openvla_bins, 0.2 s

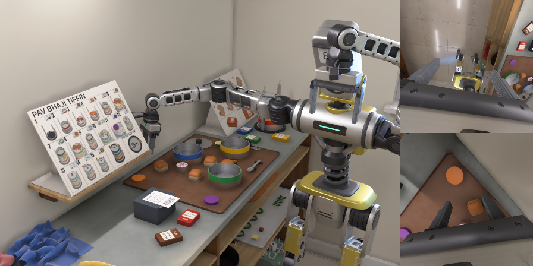R -224 64 1926, -13 94 31, -46 -34 82, 66. L 365 -53 1222, 0 92 38, -79 -23 57, 110. Base. Camera 928, 0 -92 -38

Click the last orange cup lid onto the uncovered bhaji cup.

111 154 113 128 156 140 153 128 128 128 128 128 128 255 128 128 128
